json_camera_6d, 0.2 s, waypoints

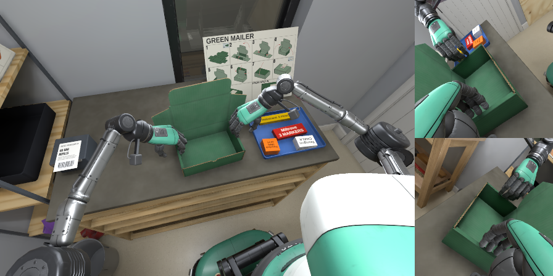R 140 -23 721, -3 55 84, -95 26 -20, 43, tips 15 18 124, 21 76 125, 5 76 125, -12 76 122, -28 78 109. L -124 51 674, 1 53 85, -95 27 -16, 42, tips 15 -18 124, 21 -76 126, 4 -73 125, -12 -76 121, -27 -78 110. Base. Camera 679, 1 -55 -84
{"right": {"position": [0.140, -0.023, 0.721], "rotation": [0.324, 0.796, -0.511, -0.946, 0.256, -0.200], "gripper": 0.043, "thumb": [0.015, 0.018, 0.124], "index": [0.021, 0.076, 0.125], "middle": [0.005, 0.076, 0.125], "ring": [-0.012, 0.076, 0.122], "little": [-0.028, 0.078, 0.109]}, "left": {"position": [-0.124, 0.051, 0.674], "rotation": [0.318, 0.804, -0.502, -0.948, 0.275, -0.160], "gripper": 0.042, "thumb": [0.015, -0.018, 0.124], "index": [0.021, -0.076, 0.126], "middle": [0.004, -0.073, 0.125], "ring": [-0.012, -0.076, 0.121], "little": [-0.027, -0.078, 0.110]}, "base": [0.000, 0.000, 0.000]}

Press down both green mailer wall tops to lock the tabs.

{"right": {"position": [0.130, -0.030, 0.707], "rotation": [0.327, 0.793, -0.514, -0.945, 0.269, -0.187], "gripper": 0.044, "thumb": [0.015, 0.018, 0.125], "index": [0.022, 0.077, 0.126], "middle": [0.005, 0.077, 0.126], "ring": [-0.012, 0.076, 0.122], "little": [-0.028, 0.078, 0.109]}, "left": {"position": [-0.125, 0.050, 0.672], "rotation": [0.317, 0.795, -0.517, -0.948, 0.262, -0.179], "gripper": 0.045, "thumb": [0.015, -0.019, 0.124], "index": [0.021, -0.076, 0.125], "middle": [0.004, -0.081, 0.130], "ring": [-0.012, -0.076, 0.121], "little": [-0.027, -0.078, 0.110]}, "base": [0.000, 0.000, 0.000]}
